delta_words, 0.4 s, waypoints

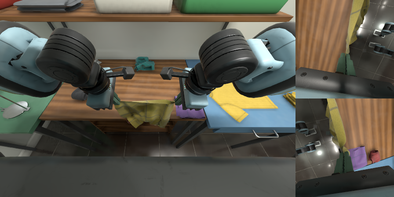R 114 305 204, -10 97 22, 3 -21 98, 2. L -116 303 205, 10 97 22, 3 22 -98, 2. Base. Head 0 54. Camera 1270, 0 81 58, 100 0 0

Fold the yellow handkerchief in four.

R right 1 down 44 away 2 tipaway 0 close 2 L left 1 down 44 away 2 tipaway 0 close 2
